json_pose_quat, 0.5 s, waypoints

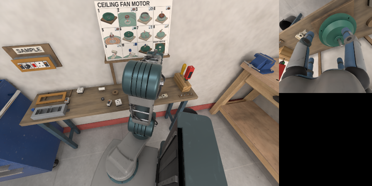R 15 -498 169, 9 -34 -94, 66 -68 31, 122, tips 0 -62 168, 78 0 164, 0 80 163, -80 0 163. Base. Head -78 48. Camera -44 86 707, 14 -66 -74, -98 -21 0
{"arm": {"position": [0.015, -0.498, 0.169], "rotation": [0.179, 0.916, 0.358, -0.019], "gripper": 0.122, "thumb": [0.000, -0.062, 0.168], "index": [0.078, 0.000, 0.164], "middle": [0.000, 0.080, 0.163], "ring": [-0.080, 0.000, 0.163]}, "base": [0.000, 0.000, 0.000], "head": [-1.360, 0.831]}

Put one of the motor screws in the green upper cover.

{"arm": {"gripper": 0.000, "thumb": [0.000, 0.025, 0.145], "index": [0.029, 0.000, 0.168], "middle": [0.000, 0.031, 0.169], "ring": [-0.031, 0.000, 0.168]}, "head": [-1.358, 0.831]}
